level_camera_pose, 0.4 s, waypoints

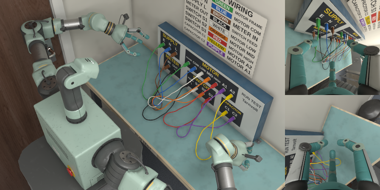R 346 1211 765, 54 77 35, -64 64 -43, 29, tips 0 -23 146, 20 12 146, -20 11 146. L -42 1153 1351, 86 50 -10, 50 -86 -6, 85, tips 0 50 147, 44 -25 147, -43 -25 147. Base. Camera 1411, -2 75 67, 100 3 0
R587803441554577535436564457029t500500500i500500500m500500500 L489788588586550490550414494085t500500500i500500500m500500500 B500500500

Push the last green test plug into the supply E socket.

done
